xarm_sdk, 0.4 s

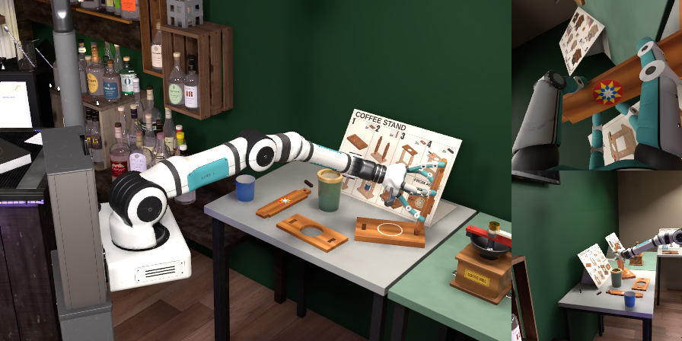R 973 97 166, 85 -48 -23, 45 87 -18, 58, tips 0 -36 146, 91 -31 144, 25 32 146, -19 28 146, -90 -32 144. Base. Camera -139 -1460 1110, 30 85 -43, 95 -32 1
arm.set_servo_cartesian([972.6, 97.1, 166.2, -141.7, 73.3, -170.2])
arm.set_gripper_position(312)
arm.move_thumb(0.0, -36.1, 146.2)
arm.move_index(90.8, -31.0, 144.1)
arm.move_middle(24.8, 32.3, 145.8)
arm.move_ring(-19.0, 28.5, 145.9)
arm.move_little(-90.2, -31.8, 144.2)
base.move(0.0, 0.0, 0.0)

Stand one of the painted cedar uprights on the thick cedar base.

arm.set_servo_cartesian([959.8, 99.2, 166.5, -132.9, 79.7, -161.7])
arm.set_gripper_position(231)
arm.move_thumb(0.0, -15.8, 137.2)
arm.move_index(89.3, -28.6, 145.2)
arm.move_middle(28.3, 20.5, 143.4)
arm.move_ring(-21.9, 6.6, 138.9)
arm.move_little(-88.9, -29.0, 145.2)
base.move(0.1, 0.1, 0.0)
